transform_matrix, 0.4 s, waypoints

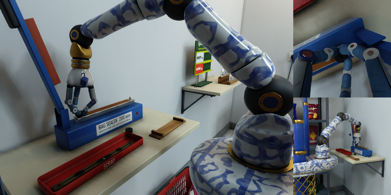R 579 226 959, 0 17 -99, 82 57 10, 17, tips 0 -16 144, 12 -4 141, -8 19 143. Base. Camera -2 558 1194, 61 -74 -29, -77 -64 -1
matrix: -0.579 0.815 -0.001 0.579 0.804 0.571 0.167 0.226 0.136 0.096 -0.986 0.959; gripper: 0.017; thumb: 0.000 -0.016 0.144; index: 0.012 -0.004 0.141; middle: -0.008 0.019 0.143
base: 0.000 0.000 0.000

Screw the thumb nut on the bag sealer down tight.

matrix: -0.418 0.908 0.001 0.582 0.896 0.412 0.165 0.222 0.150 0.070 -0.986 0.959; gripper: 0.001; thumb: 0.000 0.002 0.135; index: -0.008 -0.005 0.131; middle: 0.009 -0.005 0.129
